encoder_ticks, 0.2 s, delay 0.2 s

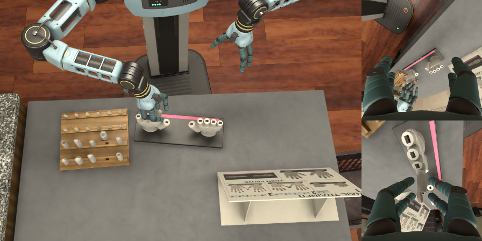R joints 92 51 -94 116 -94 65 98, 470 -97 171, 22 31 -92, -85 53 -3, 26, tips 19 -22 131, 19 21 131, -19 21 131, -19 -21 131. L joints 107 72 -83 139 107 -86 -76, 343 174 276, 15 -22 -96, 81 58 0, 112, tips 19 66 131, 19 -66 131, -19 -66 131, -19 66 131. Torso joints 718. Base. Camera 994 -103 1445, -35 6 -93, 16 99 0
3099,2623,973,3367,973,2787,3163,26,19,-22,131,19,21,131,-19,21,131,-19,-21,131,3260,2869,1106,3625,3268,1068,1187,112,19,66,131,19,-66,131,-19,-66,131,-19,66,131,718,0,0,2048

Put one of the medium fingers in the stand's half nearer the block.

3106,2596,978,3349,977,2802,3171,26,19,-22,131,19,21,131,-19,21,131,-19,-21,131,3260,2869,1106,3625,3267,1068,1187,112,19,66,131,19,-66,131,-19,-66,131,-19,66,131,718,0,0,2048
